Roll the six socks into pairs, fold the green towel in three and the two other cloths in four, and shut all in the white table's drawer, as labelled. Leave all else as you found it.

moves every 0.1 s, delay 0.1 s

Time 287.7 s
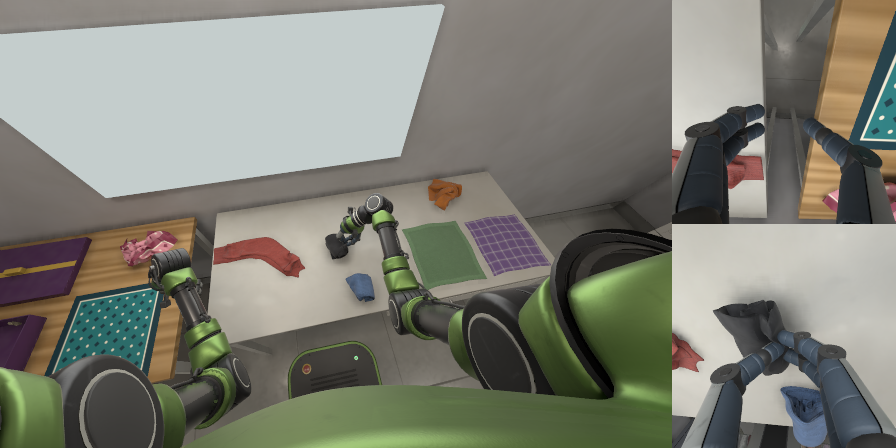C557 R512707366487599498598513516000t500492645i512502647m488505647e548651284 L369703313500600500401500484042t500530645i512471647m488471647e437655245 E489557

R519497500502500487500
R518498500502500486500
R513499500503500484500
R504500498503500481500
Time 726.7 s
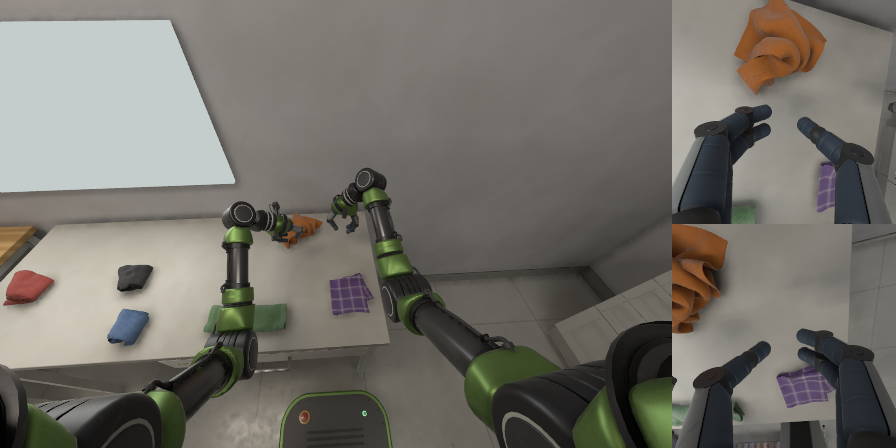C549 R506665393495600501600505495029t500476645i512522647m488522647e542632309 L459665383517592535598480506028t500523646i512478647m488478647e440648282 E497549

hold
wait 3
B504500500
B514500500
B527499500
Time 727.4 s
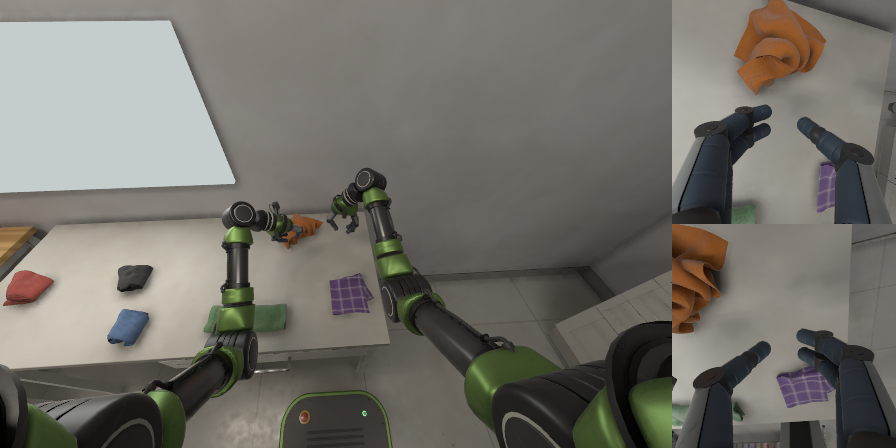C548 R506665394495600501600505495029t500476645i512522647m488522647e542632310 L458665383517592535598480506028t500523646i512478647m488478647e440648282 E497549

B535499500
B535499500
B526499500
B512500500
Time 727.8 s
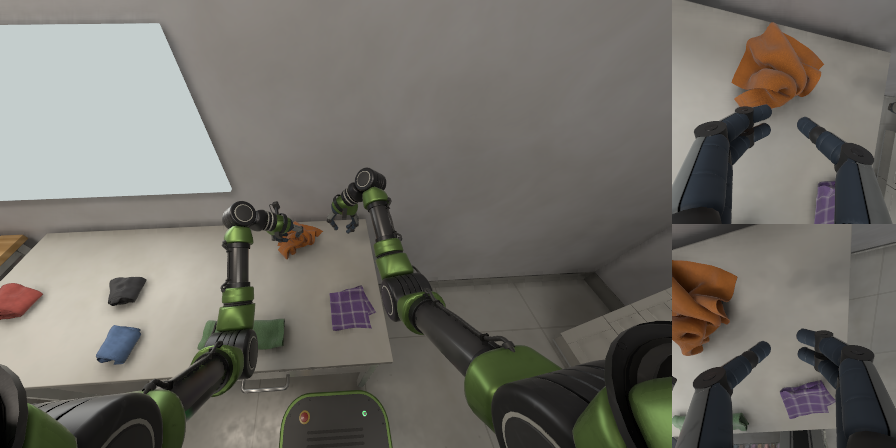C549 R506666393495600500600505495029t500476645i512522647m488522647e542632307 L458666383517592535598480506028t500523646i512478647m488478647e440648279 E497549

hold
hold
hold
hold
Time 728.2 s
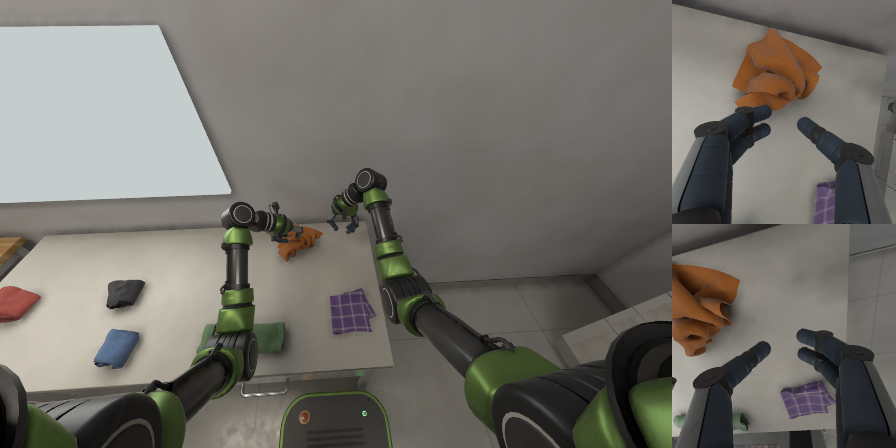C548 R506664394495600501600505495029t500476645i512522647m488522647e542633311 L459664383517592536598480506028t500523646i512478647m488478647e440648283 E497549

hold
hold
hold
hold
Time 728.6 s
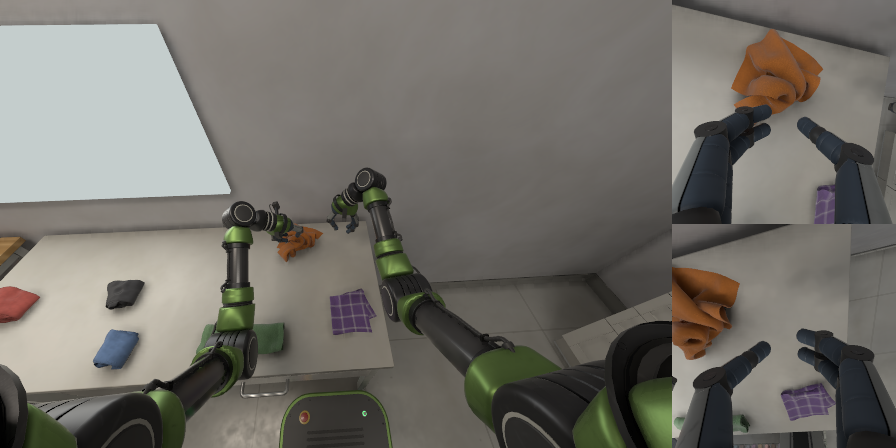C549 R506666393495600500600505495029t500476645i512522647m488522647e542632309 L459665383517592535598480506028t500523646i512478647m488478647e440648281 E497549

hold
hold
hold
hold
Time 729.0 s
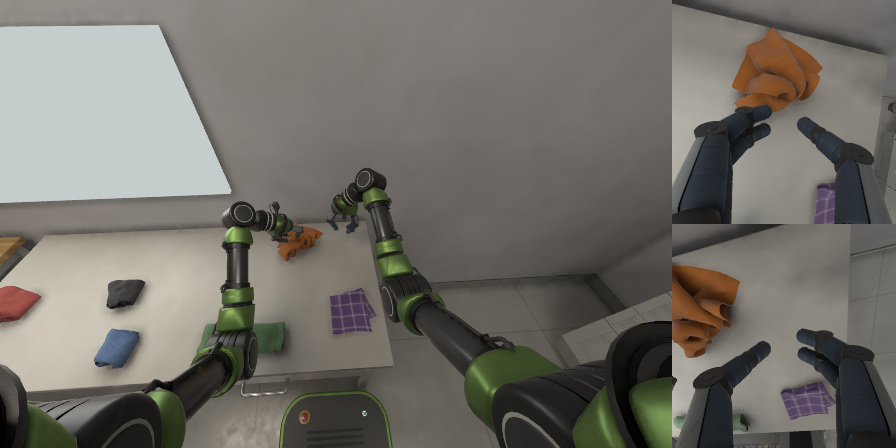C549 R506665393495600501600505495029t500476645i512522647m488522647e542632310 L459665383517592535598480506028t500523646i512478647m488478647e440648282 E497549

hold
hold
hold
hold
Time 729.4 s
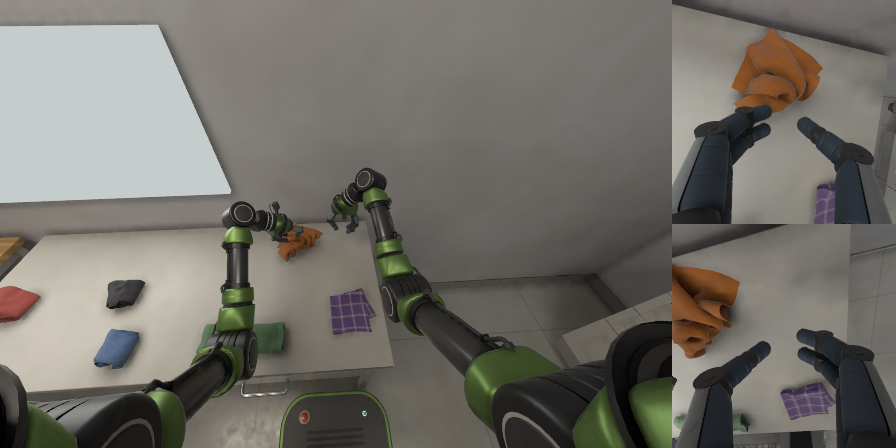C549 R506665393495600501600505495029t500476645i512522647m488522647e542632310 L459665383517592535598480506028t500523646i512478647m488478647e440648282 E497549

hold
R504498497500501502500t500497500i500504500m500503500 L505500504500501502500t500497500i500502500m500502500
R508496494501502504500t500494500i500506500m500506500 L510499508500503503500t500495498i500503499m500503499
R514494491501503506500t500495500m500505500 L516500514500505505500t500498500i500502500m500502500
R517492489501503507500 L519501517500506506500t500495498i500504499m500504499
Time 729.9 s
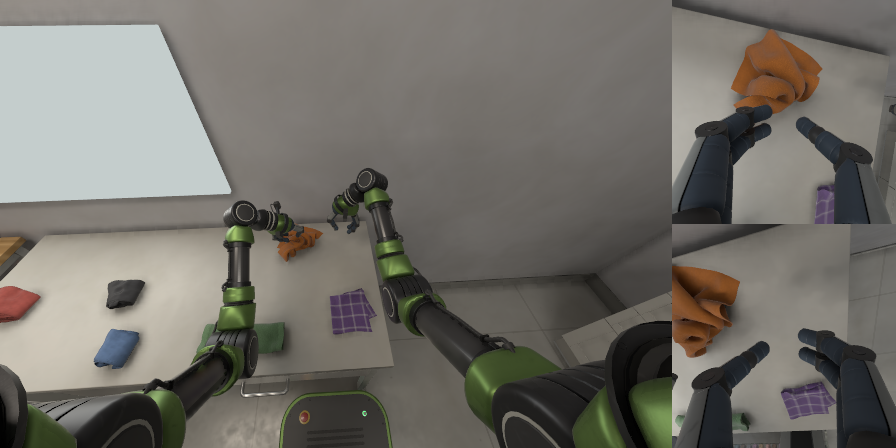C549 R507665393493600501600507495033t500474645i512525647m488525647e543633309 L460665384516592535598481505025t500521645i512479646m488479647e441648283 E497549

R518491488501503509500 L521502520500507508500t500501500i500499500m500499500
R519491488501504509500 L520503520500507508500t500501500i500500501m500500501
R518491488501504509500 L519504519500507508500t500502501i500499501m500499501
R518491489501504509500 L518505518500507508500
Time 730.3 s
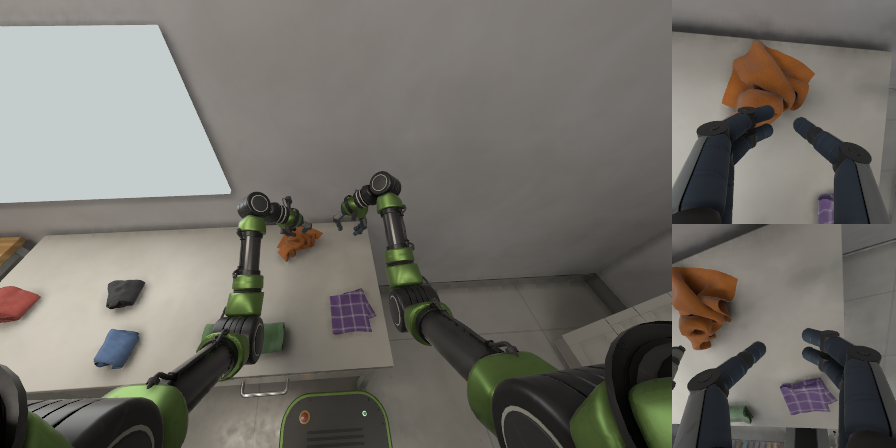C549 R512662389484599503598516491039t500471645i512528647m488528647e548637304 L466666390511594534599489498022t500520645i512481646m488481646e443644290 E497549

R518491489500504509500 L517506518500507508500
R518491489500504509500 L516507517500507508500
R518490490501504509500 L515508516500507507500
R517490490501504509500 L514508515500507507500
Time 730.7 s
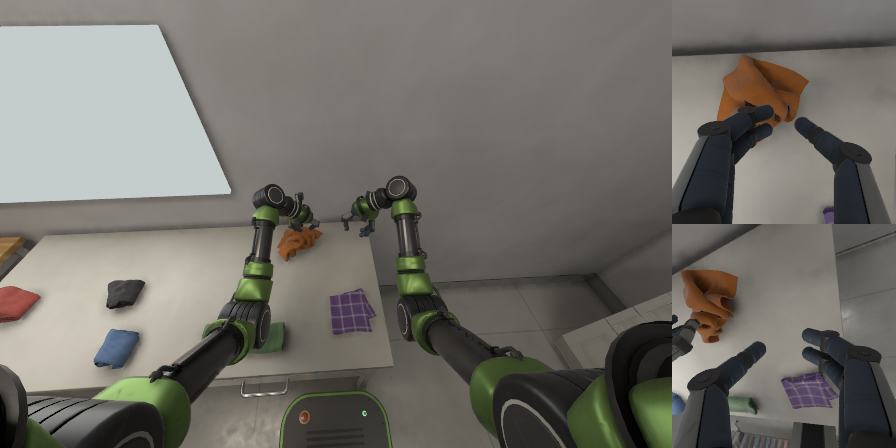C549 R518659386474597505596526486039t500471645i512528647m488528647e552641300 L471669397505594532599498489023t500521645i512480647m488480647e447639297 E497549

R516490490501504509500 L512508515501507508500
R516490490501504509500 L511510514500506508500
R516490490501504509500 L508511513500504506500
R516490491501504508500 L508512512
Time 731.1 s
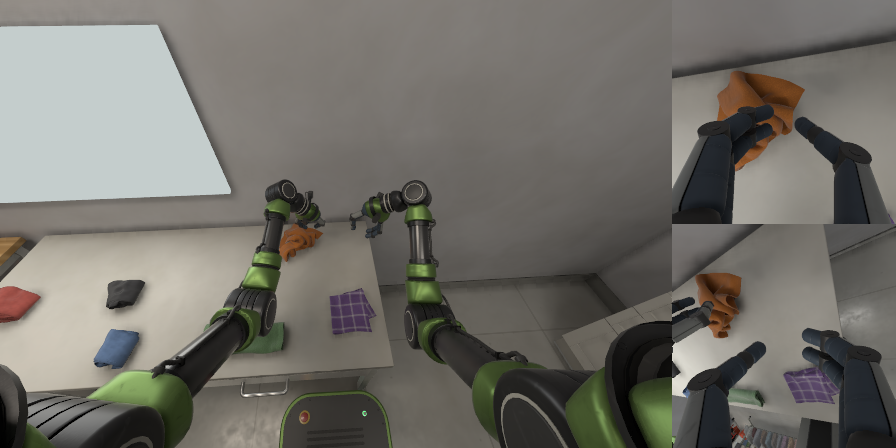C549 R523656383465593507592536483039t500471645i512528647m488528647e556644296 L475672402499595532598507482023t500521645i512480647m488480647e450634303 E497549

R515490491502504508500 L507515511
R515490491502504508500 L506517511501501500500
R514489492502504508500 L505520510
R514489492502504508500 L505521510
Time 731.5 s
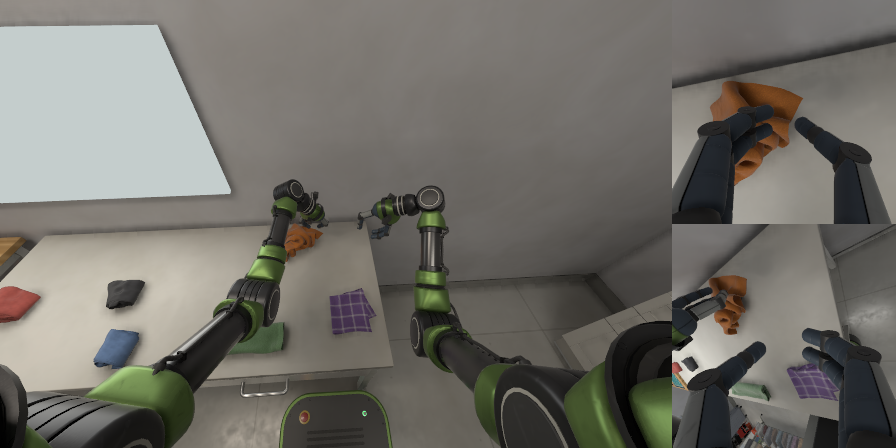C549 R529653380455589511586546479039t500471645i512528647m488528647e560646291 L478678407497595532597510479023t500521645i512480647m488480647e452630307 E497549

R514489492502503507500 L504524509
R513490493502503507500 L503525508
R511491494501503506500 L502521506
R508494495501503505500 L501515504
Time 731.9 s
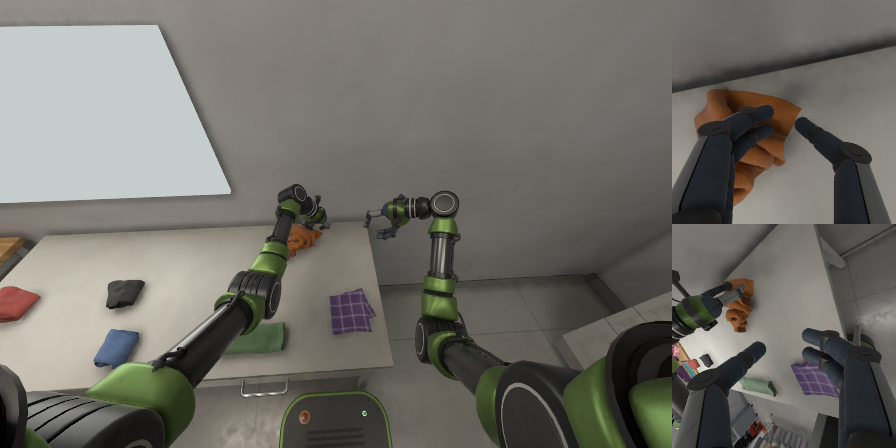C549 R533649378449585515582553477039t500471645i512528647m488528647e562647288 L479685410497595532597510479023t500521645i512480647m488480647e453627310 E497549

L500508502
hold
hold
R499499499
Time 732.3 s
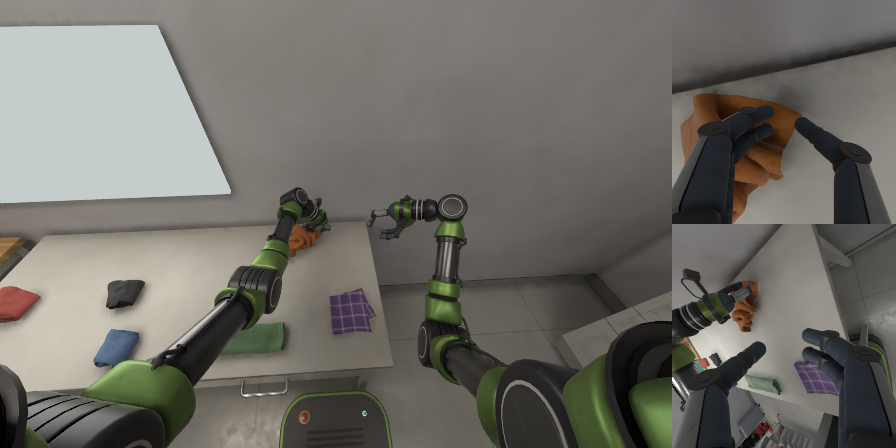C549 R535648377446582517579557475039t500471645i512528647m488528647e563648286 L480689412497595532597510479023t500521645i512480647m488480647e453625311 E497549

hold
L500499498
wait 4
R499499499 L499499499
hold
hold
L498500500
R499499499 L498502501
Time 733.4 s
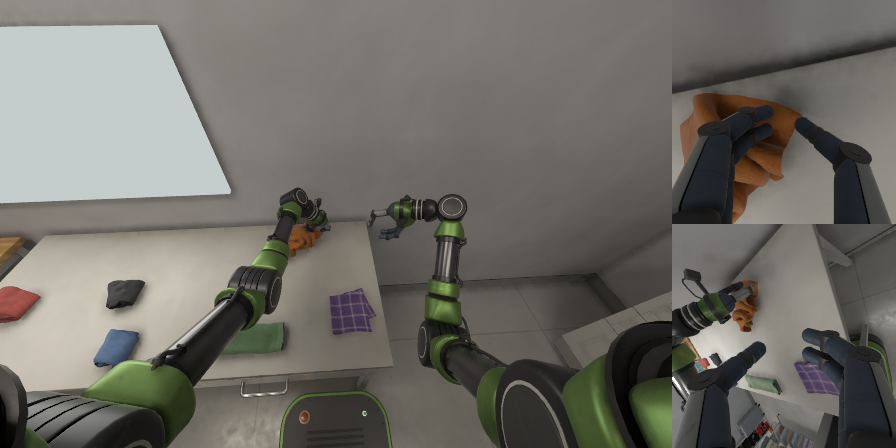C549 R535648377446582517579557475039t500471645i512528647m488528647e563648286 L480689411497595533597510479023t500521645i512480647m488480647e453625311 E497549

L497504502
L497507503
L497508502
L498509501
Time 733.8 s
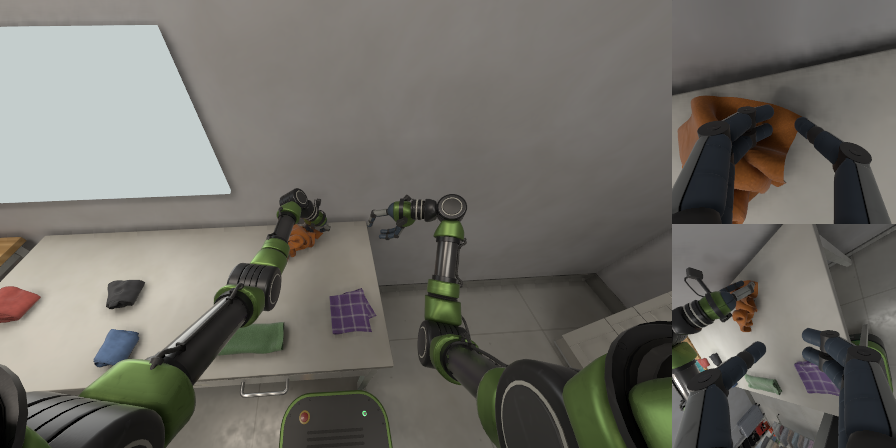C549 R535648377446582517579557475039t500471645i512528647m488528647e563648287 L479691413498595532597510479023t500521645i512480647m488480647e453624313 E497549

L499508500
L499505499
L499502499
hold
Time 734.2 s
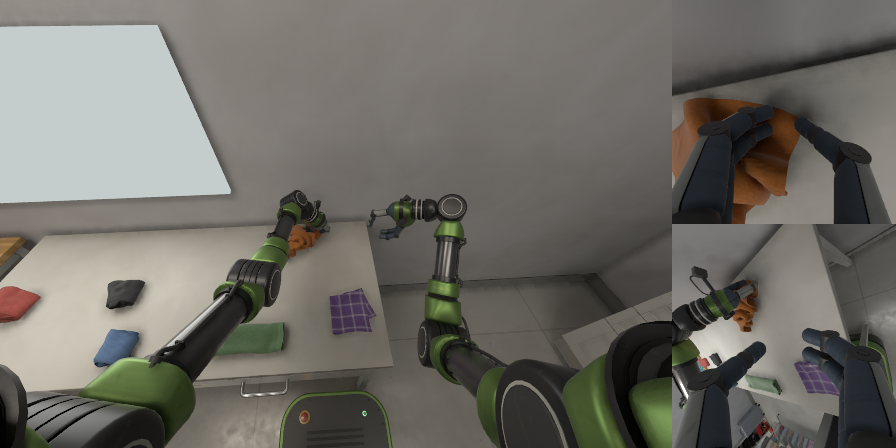C549 R535648377446582517579557475039t500471645i512528647m488528647e562648287 L479694413498595533597510479023t500520645i512480647m488480647e453622314 E497549

hold
hold
L499501498500500502500
L500501498500500505500
hold
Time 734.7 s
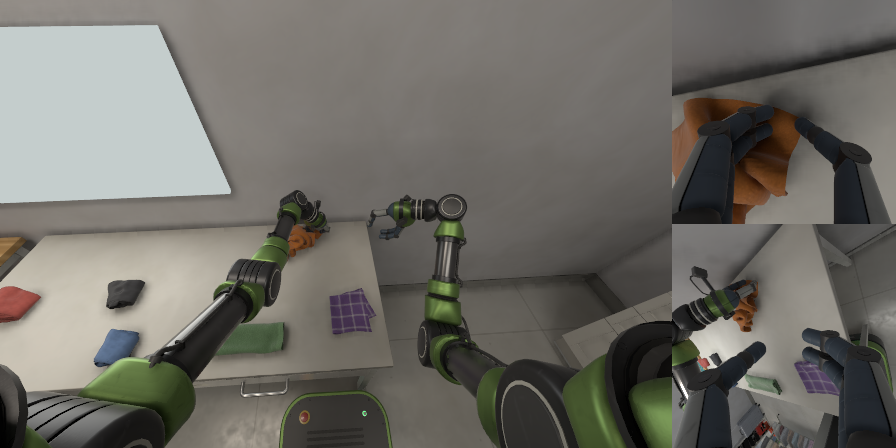C549 R535648378446582517579557475039t500471645i512528647m488528647e562648287 L479694413496594533597511479023t500521645i512480647m488480647e453622314 E497549

hold
L499501498t500500501
R499499499
hold
hold
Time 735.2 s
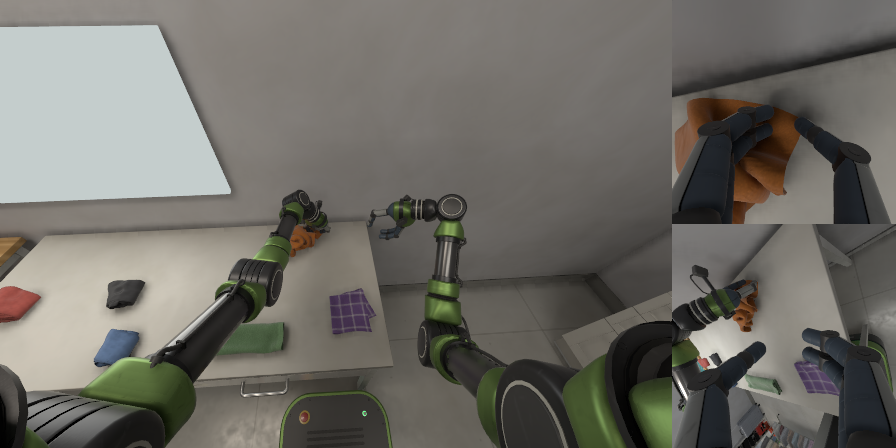C549 R535648378446582517579557475039t500471645i512528647m488528647e562648287 L479693413494594533597513479023t500520646i512480647m488480647e454622314 E497549

hold
Lt500495500i500506500m500506500
L499502499499500501500
L499502499499500502500t500494500i500506500m500506500
Lt500495500i500506500m500506500
L499501498500500502500t500495500i500506500m500506500
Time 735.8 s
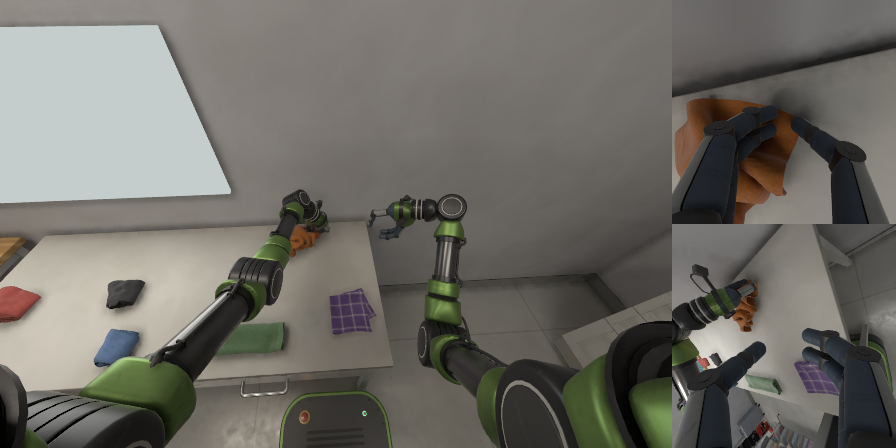C549 R535648378446582517579557475039t500471645i512528647m488528647e562648287 L479694414493594532597514479012t500515645i512486647m488486647e454620315 E497549

L499501497500499503500t500495500i500506500m500506500
L499501497500499503500t500495500i500506499m500506499
L500501497500500504500t500495500i500506499m500507499
L500501497499500504500t500495500i500506500m500507499
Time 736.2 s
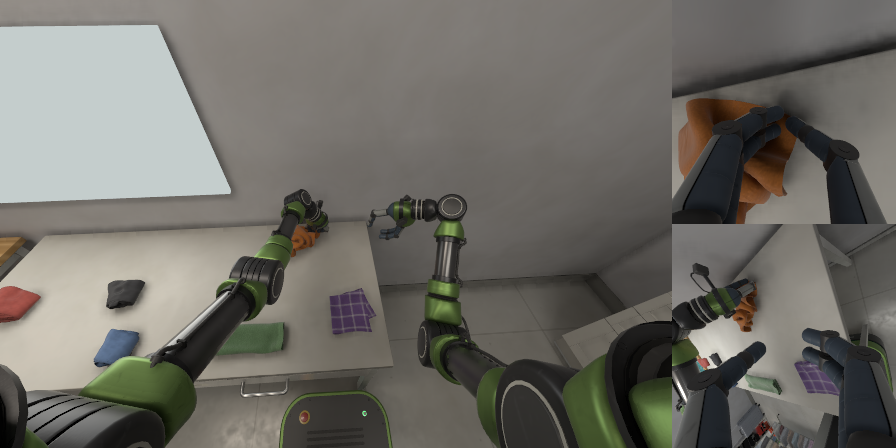C549 R535648377446582517579557475039t500471645i512528647m488528647e563648287 L479694414490594532596517480001t500510645i512492647m488490647e455620315 E497549

L501501497499500504500t500495500
L501501497499500504500t500495500i500505500m500506499
L501501497500500504500t500498499i500502499m500502499
L501501497500500504500t500494498i500506498m500506498
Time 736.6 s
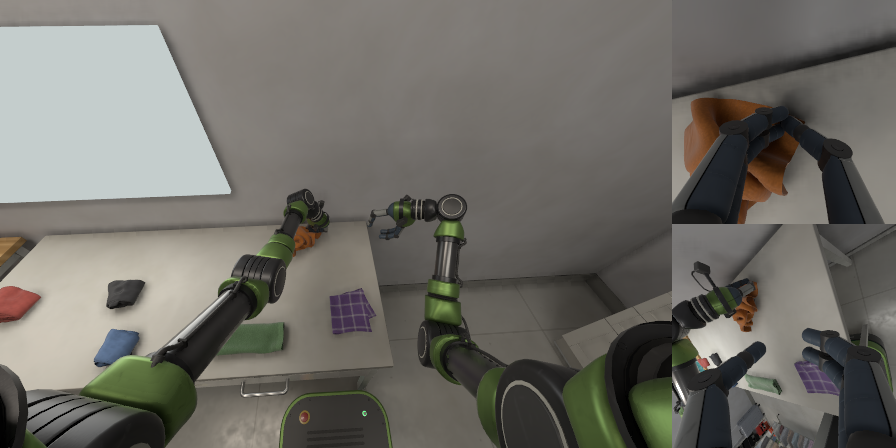C549 R535648377446582517579557475039t500471645i512528647m488528647e563648287 L478694414486594532596521479000t500505646i512496648m488494647e456619316 E497549

L500501498500500504500t500491495i500508496m500509496
Lt500491496
L500500498m500508497
hold
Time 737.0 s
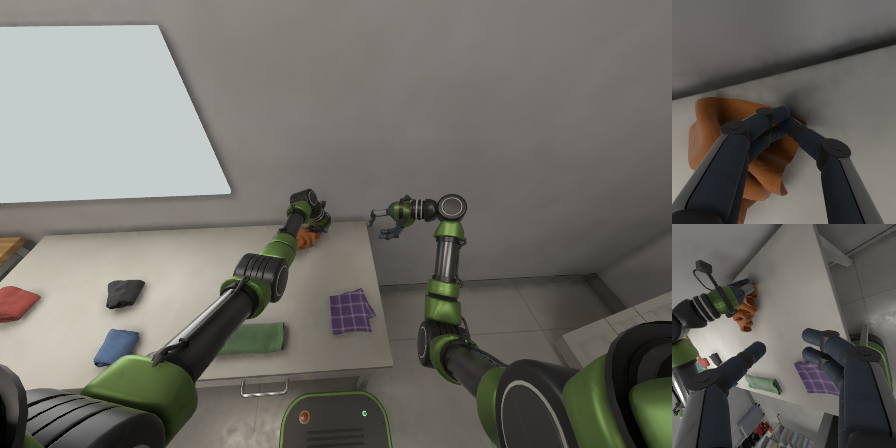C549 R535648377446582517579557475039t500471645i512528647m488528647e562648287 L478694413482593532594525479000t500503645i512497647m488496647e457619316 E497549

hold
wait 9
L503500496500500499500
L506500493
L510500490500500498500
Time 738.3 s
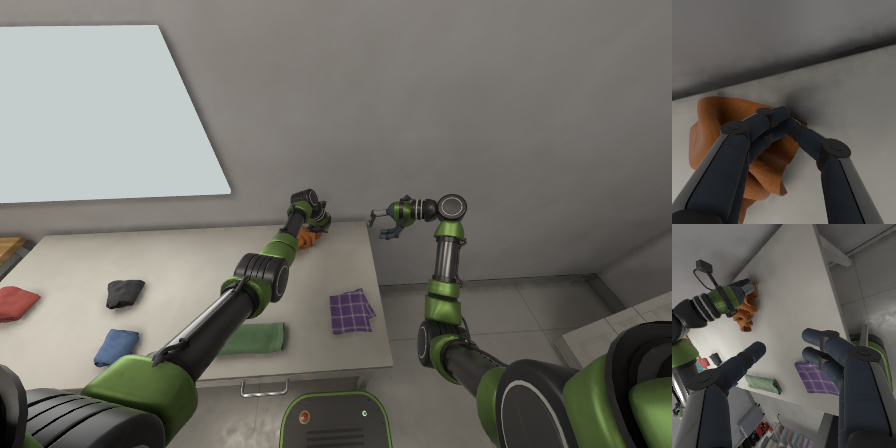C549 R535648377446582517579557475039t500471645i512528647m488528647e562648287 L479694413482593531594526479000t500503645i512497647m488496647e457619316 E497549

L512500488500500497500
L513500487500500497500
L514500486500500497500
L514501485
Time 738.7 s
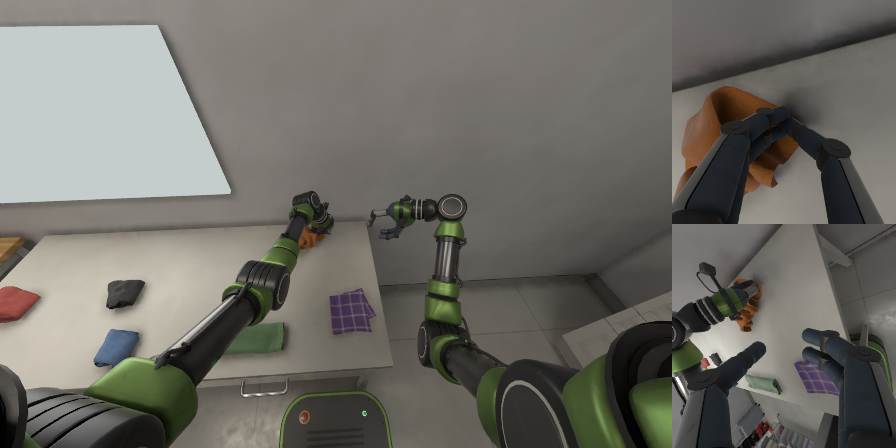C549 R535648377446582517579557475039t500471645i512528647m488528647e562648287 L483694410484594532595523479000t500503645i512497647m488496647e458624311 E497549

L513501484500500498500
L512501484
L512501483
L512501483
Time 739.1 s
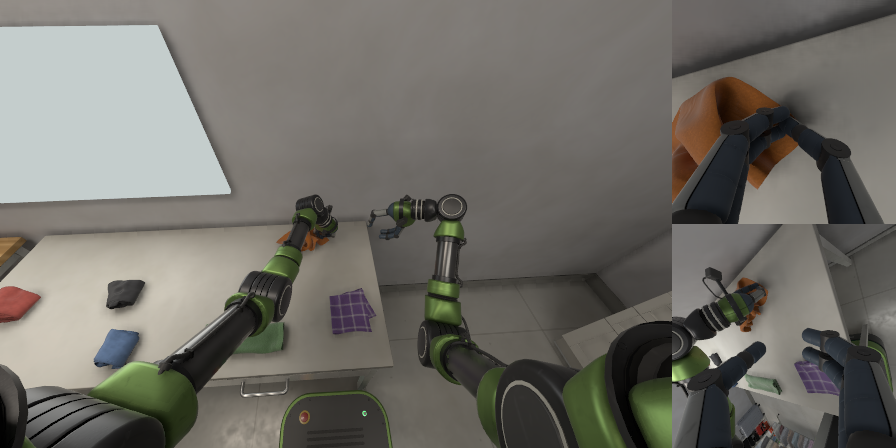C549 R535648377446582517579557475039t500471645i512528647m488528647e562648287 L487694406486594532596521479000t500503645i512497647m488496647e459629307 E497549

L511501482
L510501482
L509501482
L509501481
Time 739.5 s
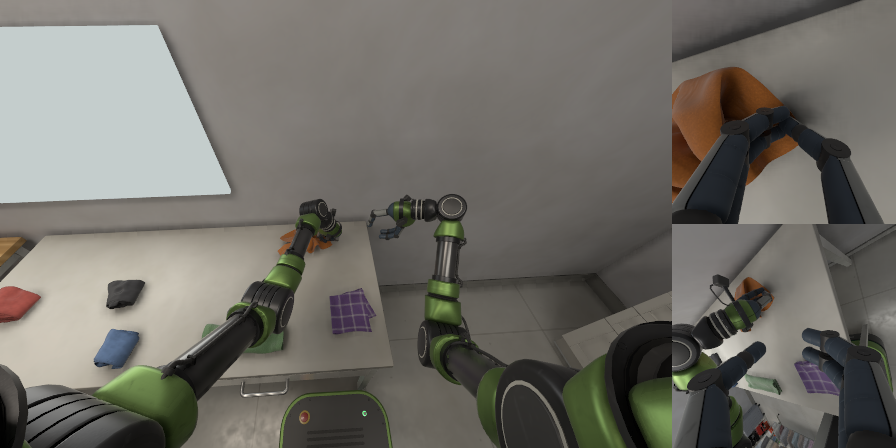C549 R535648377446582517579557475039t500471645i512528647m488528647e562648287 L491694400486594532596521479000t500503645i512497647m488496647e460633302 E497549

L508501481
L506501484
L504501488
L502501492
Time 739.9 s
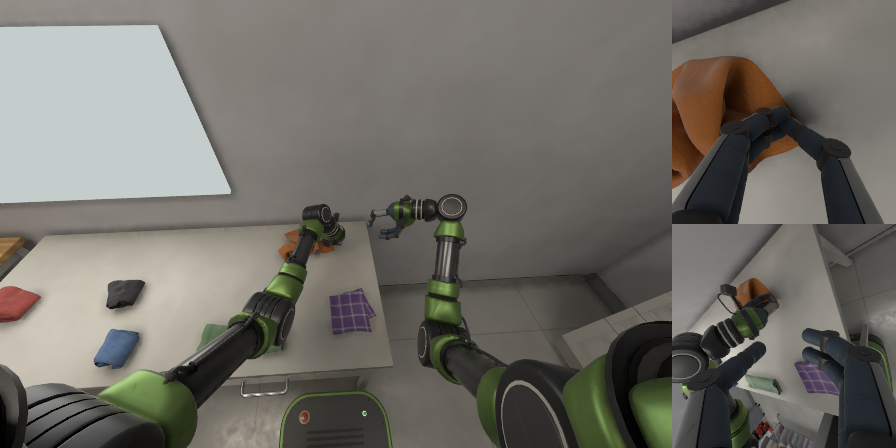C549 R535648378446582517579557475039t500471645i512528647m488528647e562648287 L493694395486594532596521479000t500503645i512497647m488496647e460637298 E497549

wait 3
L500501498
hold
L500498498t500497498i500503498m500503498
L500495498t500507499i500493499m500493499
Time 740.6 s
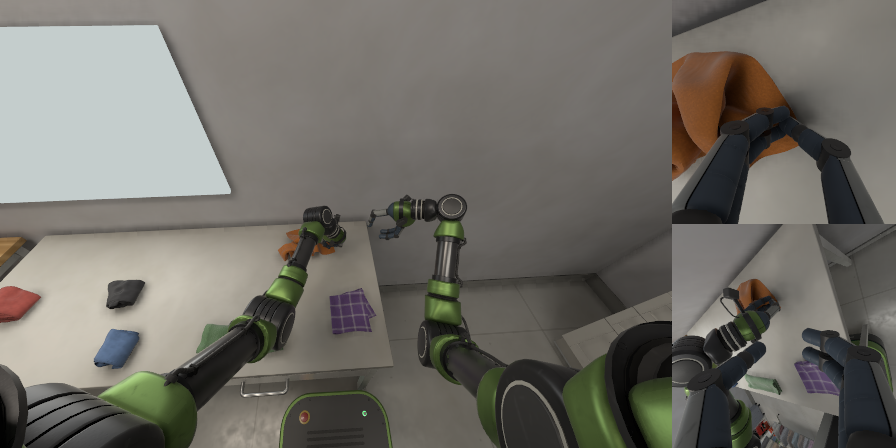C549 R535648378446582517579557475039t500471645i512528647m488528647e562648287 L494694394486594532596521479000t500504645i512497647m488496647e460637297 E497549

L500490498498498499500t500516500i500485500m500487500
L500487499496494498500t500516500i500484500m500485500
L499487500492490496500t500512501m500488501
L499490500490487495500
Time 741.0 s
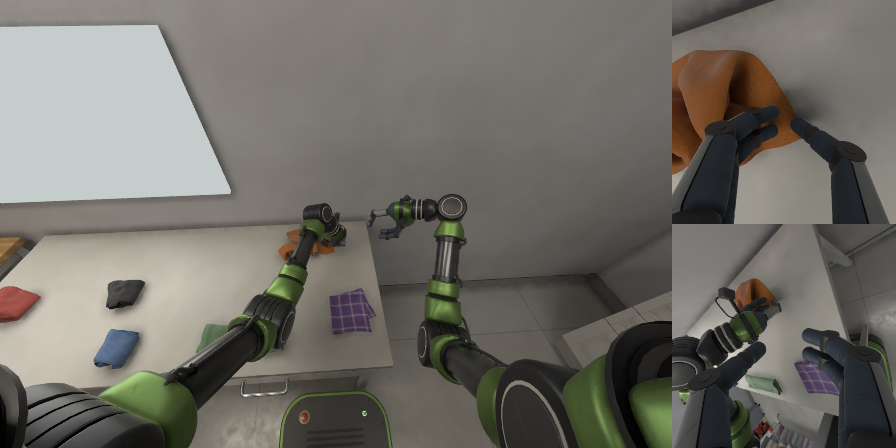C549 R535648377446582517579557475039t500471645i512528647m488528647e562648287 L494690394486595527597519484019t500519645i512483646m488483646e461636298 E497549

L499493500488486494500
L499496500487485493500m500499500
L499496500487485492500
L498497500488485492500
